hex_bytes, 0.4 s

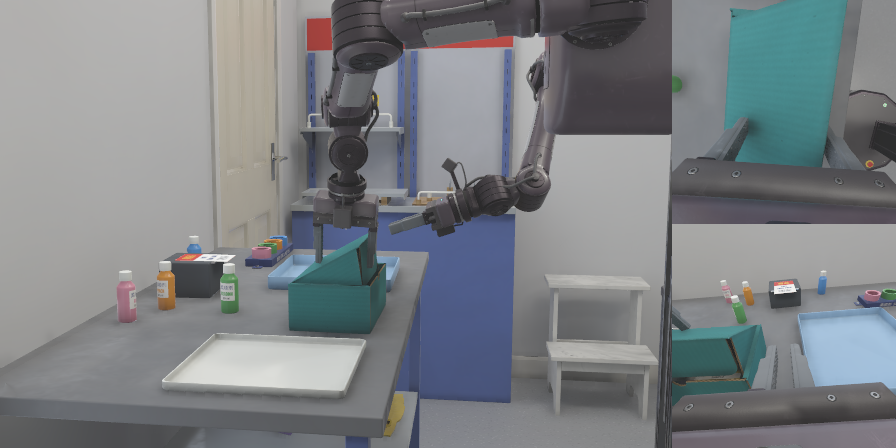R 121 239 1631, -93 33 14, 15 -1 99, 15. L 14 267 1443, -3 96 26, 98 7 -16, 84. Base. Camera 388, 0 14 99, 100 1 0

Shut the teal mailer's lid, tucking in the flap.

80380C7FF800800800DCF7E886E84B8BF809839011800800800
